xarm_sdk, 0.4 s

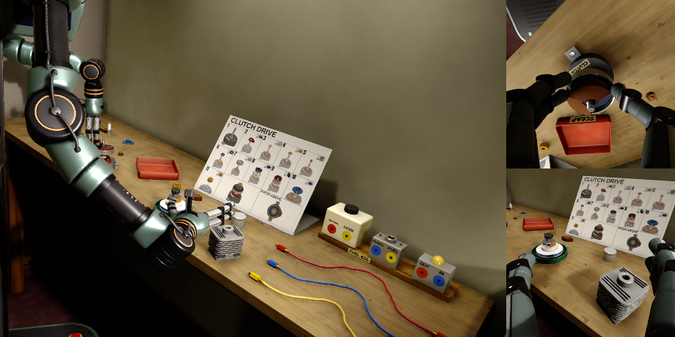R 406 -322 138, 49 87 -7, 87 -48 14, 126, tips 0 -75 146, 12 74 147, -12 74 147. L 188 279 105, 7 1 -100, 19 98 2, 47, tips 0 32 145, 12 -29 146, -12 -34 147. Base. Camera 105 -1242 599, 39 86 -33, 92 -35 17
right.set_servo_cartesian([405.7, -322.2, 137.7, 116.2, -80.8, 124.7])
right.set_gripper_position(850)
right.move_thumb(0.0, -74.9, 145.6)
right.move_index(11.5, 73.6, 146.7)
right.move_middle(-11.5, 73.6, 146.7)
left.set_servo_cartesian([187.8, 279.4, 105.5, 178.9, 4.0, 169.0])
left.set_gripper_position(317)
left.move_thumb(0.0, 32.4, 145.0)
left.move_index(11.5, -29.4, 146.3)
left.move_middle(-11.5, -33.9, 146.5)
base.move(0.0, 0.0, 0.0)

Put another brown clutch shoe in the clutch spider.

right.set_servo_cartesian([405.9, -322.0, 137.7, 116.4, -80.9, 124.4])
left.set_servo_cartesian([187.8, 279.1, 96.9, 178.9, 4.0, 169.1])
left.set_gripper_position(218)
left.move_thumb(0.0, 28.6, 144.3)
left.move_index(11.5, -29.4, 145.6)
left.move_middle(-11.5, -29.8, 145.6)
base.move(-0.1, 0.1, 0.0)
